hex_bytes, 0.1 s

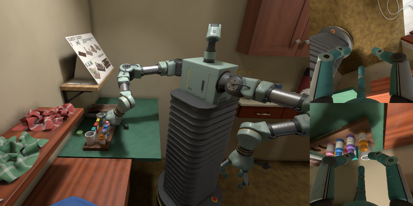R -272 572 840, -59 80 15, -66 -36 -66, 38, tips 0 -27 146, 24 13 147, -23 13 146. L 374 607 537, 0 100 0, 8 0 -100, 60, tips 0 38 146, 33 -19 146, -33 -19 146. Base. Camera 1511, 2 43 90, 100 -4 0

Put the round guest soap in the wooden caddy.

7A27EB7CB7D08788AD9FC8007ED8008138068007F38078007FF7FB7FD800800800943800800800800800800800800800800800800
